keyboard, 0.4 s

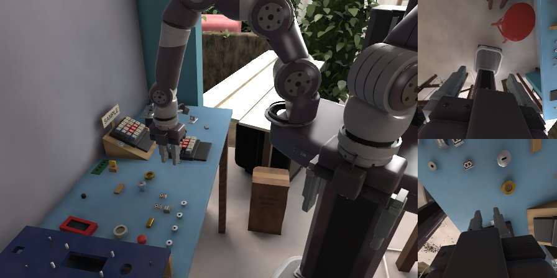R -125 522 722, 1 100 1, -94 0 35, 28. L 199 336 305, 0 100 0, -72 0 69, 94. Base. Camera 585, -1 53 85, 100 1 0

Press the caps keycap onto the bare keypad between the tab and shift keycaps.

R> d4 s78 q49
